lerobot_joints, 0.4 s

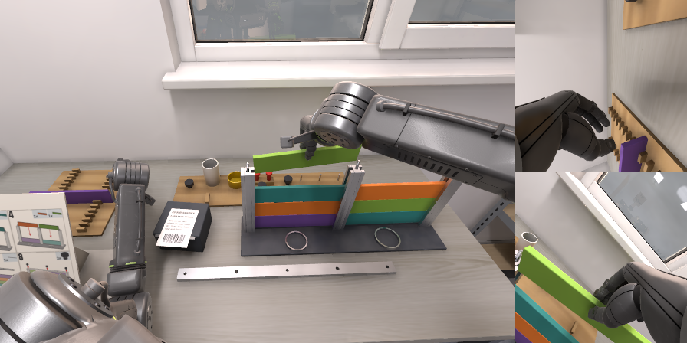R joints 102 0 -94 83 61 -59 57, 543 184 282, 19 6 -98, 78 60 19, 4, tips 13 29 105, 20 45 106, 5 45 105, -9 36 47, -18 35 43. L joints 7 19 44 101 -19 -67 -33, 354 668 93, -35 67 -65, -89 -46 0, 17, tips 13 -25 105, 20 -54 105, 5 -54 105, -9 -34 55, -18 -32 50. Torso joints 675. Base. Head 32 41. Camera 125 47 603, 63 40 -66, 53 -85 0
{"right_j1.pos": 101.6, "right_j2.pos": 0.1, "right_j3.pos": -93.9, "right_j4.pos": 83.1, "right_j5.pos": 60.8, "right_j6.pos": -58.8, "right_j7.pos": 56.9, "right_grip.pos": 5, "right_thumb_x.pos": 12.5, "right_thumb_y.pos": 28.6, "right_thumb_z.pos": 104.9, "right_index_x.pos": 19.6, "right_index_y.pos": 44.6, "right_index_z.pos": 106.3, "right_middle_x.pos": 4.6, "right_middle_y.pos": 45.5, "right_middle_z.pos": 104.7, "right_ring_x.pos": -8.8, "right_ring_y.pos": 36.3, "right_ring_z.pos": 46.7, "right_little_x.pos": -18.3, "right_little_y.pos": 35.0, "right_little_z.pos": 43.0, "left_j1.pos": 6.7, "left_j2.pos": 19.0, "left_j3.pos": 43.7, "left_j4.pos": 100.7, "left_j5.pos": -18.7, "left_j6.pos": -66.6, "left_j7.pos": -32.9, "left_grip.pos": 21, "left_thumb_x.pos": 12.9, "left_thumb_y.pos": -24.8, "left_thumb_z.pos": 104.5, "left_index_x.pos": 19.7, "left_index_y.pos": -53.7, "left_index_z.pos": 104.9, "left_middle_x.pos": 5.3, "left_middle_y.pos": -54.2, "left_middle_z.pos": 105.3, "left_ring_x.pos": -8.7, "left_ring_y.pos": -34.3, "left_ring_z.pos": 55.1, "left_little_x.pos": -18.1, "left_little_y.pos": -32.3, "left_little_z.pos": 49.6, "t1.pos": 675.4, "forward.pos": 0.0, "left.pos": 0.0, "turn_left.pos": 0.0, "pan.pos": 32.1, "tilt.pos": 41.4}

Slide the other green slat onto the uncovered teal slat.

{"right_j1.pos": 101.6, "right_j2.pos": 0.1, "right_j3.pos": -93.9, "right_j4.pos": 83.1, "right_j5.pos": 60.8, "right_j6.pos": -58.9, "right_j7.pos": 56.9, "right_grip.pos": 0, "right_thumb_x.pos": 16.8, "right_thumb_y.pos": 48.8, "right_thumb_z.pos": 97.7, "right_index_x.pos": 17.2, "right_index_y.pos": 32.7, "right_index_z.pos": 101.8, "right_middle_x.pos": 4.7, "right_middle_y.pos": 37.7, "right_middle_z.pos": 101.0, "right_ring_x.pos": -9.0, "right_ring_y.pos": 36.5, "right_ring_z.pos": 46.3, "right_little_x.pos": -17.9, "right_little_y.pos": 34.6, "right_little_z.pos": 43.4, "left_j1.pos": 8.9, "left_j2.pos": 20.2, "left_j3.pos": 46.0, "left_j4.pos": 92.1, "left_j5.pos": -22.8, "left_j6.pos": -62.9, "left_j7.pos": -27.6, "left_grip.pos": 21, "left_thumb_x.pos": 12.5, "left_thumb_y.pos": -24.3, "left_thumb_z.pos": 104.5, "left_index_x.pos": 19.7, "left_index_y.pos": -53.7, "left_index_z.pos": 104.9, "left_middle_x.pos": 5.3, "left_middle_y.pos": -54.2, "left_middle_z.pos": 105.3, "left_ring_x.pos": -8.7, "left_ring_y.pos": -34.3, "left_ring_z.pos": 55.3, "left_little_x.pos": -17.8, "left_little_y.pos": -32.3, "left_little_z.pos": 49.6, "t1.pos": 675.4, "forward.pos": 0.0, "left.pos": -0.1, "turn_left.pos": 0.0, "pan.pos": 32.1, "tilt.pos": 41.4}
